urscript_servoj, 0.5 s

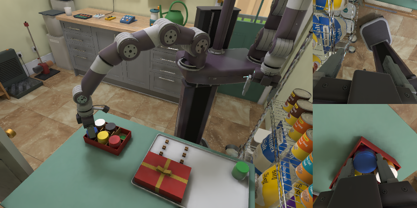R joints 78 71 20 47 0 42 0, 165 -695 69, 0 0 -100, -98 -20 0, 52. L joints -32 7 15 140 0 17 -3, 252 68 277, -1 0 -100, -56 -83 0, 94. Torso joints 835. Base. Camera 794 -519 738, -75 17 -64, 19 98 4
servoj([1.3664, 1.2384, 0.3524, 0.8220, -0.0014, 0.7261, 0.0011]) # right
rq_move(114) # right
servoj([-0.5530, 0.1302, 0.2680, 2.4443, 0.0064, 0.3053, -0.0483]) # left
rq_move(0) # left
set_torso([0.835])
set_base([0.000, 0.000, 0.0000])

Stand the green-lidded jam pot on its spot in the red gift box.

servoj([1.3659, 1.2330, 0.3526, 0.8252, -0.0018, 0.7292, 0.0019]) # right
rq_move(79) # right
set_base([0.000, 0.000, 0.0003])
